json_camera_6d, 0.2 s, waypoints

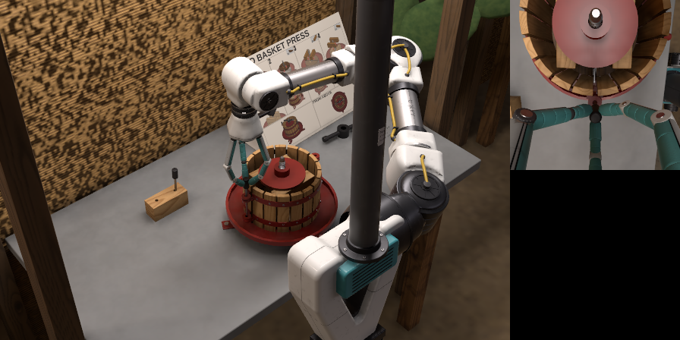R -21 22 1803, 1 76 65, 18 64 -75, 11, tips 0 -10 199, 10 6 199, -11 7 199. Base. Camera 1422, -1 -75 -66
{"arm": {"position": [-0.021, 0.022, 1.803], "rotation": [0.984, -0.126, 0.126, 0.178, 0.640, -0.747], "gripper": 0.011, "thumb": [0.000, -0.010, 0.199], "index": [0.010, 0.006, 0.199], "middle": [-0.011, 0.007, 0.199]}, "base": [0.000, 0.000, 0.000]}

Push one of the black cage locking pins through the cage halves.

{"arm": {"position": [-0.021, 0.040, 1.818], "rotation": [0.984, -0.120, 0.132, 0.178, 0.640, -0.747], "gripper": 0.000, "thumb": [0.000, 0.000, 0.195], "index": [-0.005, -0.002, 0.193], "middle": [0.004, 0.000, 0.193]}, "base": [0.000, 0.000, 0.000]}
